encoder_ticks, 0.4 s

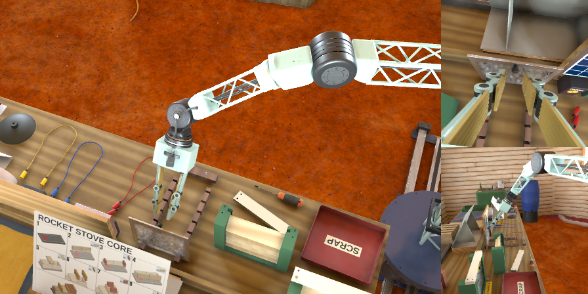R joints -23 77 47 -133 -50 84, 1006 619 211, 0 61 -79, 100 0 0, 34. Torso joints 334. Base. Camera 539 1312 1822, 20 -51 -84, -93 -36 0
1787,2926,2577,534,1474,3001,34,334,0,0,2048

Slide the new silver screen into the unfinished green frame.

1780,2946,2551,531,1475,3013,34,334,0,0,2048
